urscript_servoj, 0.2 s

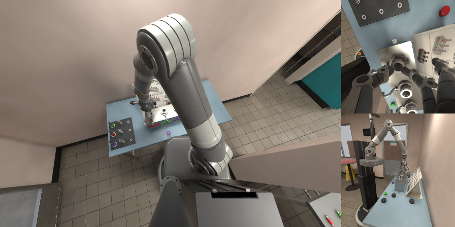R joints -43 32 -1 119 -7 33 35, 400 311 183, 0 0 -100, 100 -3 0, 17, tips 0 -22 175, 30 95 176, 0 18 177, -30 95 176. Torso joints 883. Base. Head 0 63. Camera 3 156 944, 45 0 -89, -1 -100 0
servoj([-0.7515, 0.5626, -0.0136, 2.0855, -0.1299, 0.5746, 0.6054])
rq_move(226)
set_thumb([0.000, -0.022, 0.175])
set_index([0.030, 0.095, 0.176])
set_middle([0.000, 0.018, 0.177])
set_ring([-0.030, 0.095, 0.176])
set_torso([0.883])
set_base([0.000, 0.000, 0.0000])
set_head([-0.0078, 1.1023])

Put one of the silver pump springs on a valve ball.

rq_move(216)
set_thumb([0.000, -0.024, 0.175])
set_index([0.030, 0.112, 0.167])
set_middle([0.000, 0.023, 0.177])
set_ring([-0.030, 0.114, 0.165])
set_base([0.000, 0.000, 0.0006])
